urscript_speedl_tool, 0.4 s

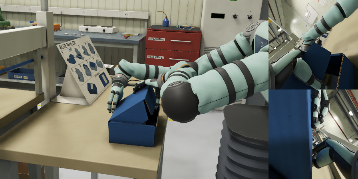R -61 393 1012, -16 91 -37, -20 -40 -89, 8, tips 12 29 105, 18 49 105, 3 49 105. L 60 344 1010, -27 93 25, 67 37 -64, 81, tips 14 8 103, 17 -97 101, 3 -93 104. Base. Camera 1255, 1 29 96, 100 -4 0

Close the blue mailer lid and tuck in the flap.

speedl(in_tool([0.000, -0.001, 0.000, 0.00, 0.00, 0.00]), a=5) # right
rq_move(230) # right
set_thumb([0.000, 0.000, 0.000]) # right
set_index([0.000, -0.001, 0.002]) # right
set_middle([0.000, 0.000, 0.000]) # right
speedl(in_tool([0.004, 0.005, 0.022, -0.40, 0.02, 0.01]), a=5) # left
rq_move(32) # left
set_thumb([0.000, 0.000, 0.000]) # left
set_index([0.003, 0.014, 0.004]) # left
set_middle([0.001, 0.003, 0.001]) # left
set_base([0.000, 0.000, 0.000])
